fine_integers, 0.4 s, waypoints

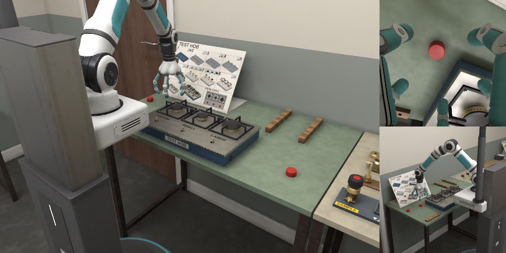R 585 193 96, -1 -1 -100, -52 -86 1, 110, tips 0 -67 147, 57 -19 147, 36 49 147, -35 49 147, -57 -19 147. Base. Camera -418 -760 632, 68 57 -47, 63 -77 -3
58461,19255,9646,30165,-8366,-37,11006,0,-6740,14677,5738,-1873,14657,3616,4948,14694,-3545,4892,14659,-5734,-1851,14668,0,0,0

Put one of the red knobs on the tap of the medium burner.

58628,19523,5693,30275,-8195,22,7803,0,-5326,14665,3992,-1300,14661,2506,3508,14697,-2438,3359,14662,-3990,-1310,14671,-9,-15,2
